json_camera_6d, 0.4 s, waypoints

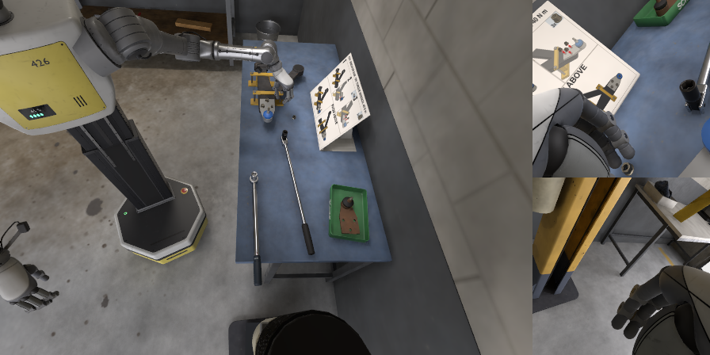R -633 316 729, -7 50 87, 60 71 -36, 43, tips 14 21 134, 25 81 135, 7 80 136, -11 81 131. L 76 -396 1263, -9 50 86, -86 -48 19, 23, tips 15 -31 135, 26 -70 135, 7 -70 135, -11 -44 71. Base. Camera 1025, 7 -50 -87
{"right": {"position": [-0.633, 0.316, 0.729], "rotation": [0.799, -0.493, 0.344, 0.597, 0.715, -0.364], "gripper": 0.043, "thumb": [0.014, 0.021, 0.134], "index": [0.025, 0.081, 0.135], "middle": [0.007, 0.080, 0.136], "ring": [-0.011, 0.081, 0.131]}, "left": {"position": [0.076, -0.396, 1.263], "rotation": [-0.505, 0.725, -0.468, -0.859, -0.477, 0.187], "gripper": 0.023, "thumb": [0.015, -0.031, 0.135], "index": [0.026, -0.070, 0.135], "middle": [0.007, -0.070, 0.135], "ring": [-0.011, -0.044, 0.071]}, "base": [0.000, 0.000, 0.000]}

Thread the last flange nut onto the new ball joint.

{"right": {"position": [-0.632, 0.316, 0.730], "rotation": [0.799, -0.493, 0.344, 0.597, 0.715, -0.364], "gripper": 0.043, "thumb": [0.014, 0.020, 0.135], "index": [0.025, 0.080, 0.135], "middle": [0.007, 0.080, 0.136], "ring": [-0.011, 0.081, 0.131]}, "left": {"position": [0.137, -0.394, 1.269], "rotation": [0.311, 0.833, -0.457, -0.948, 0.237, -0.213], "gripper": 0.023, "thumb": [0.016, -0.031, 0.135], "index": [0.026, -0.070, 0.135], "middle": [0.007, -0.071, 0.135], "ring": [-0.011, -0.043, 0.071]}, "base": [0.000, 0.000, 0.000]}
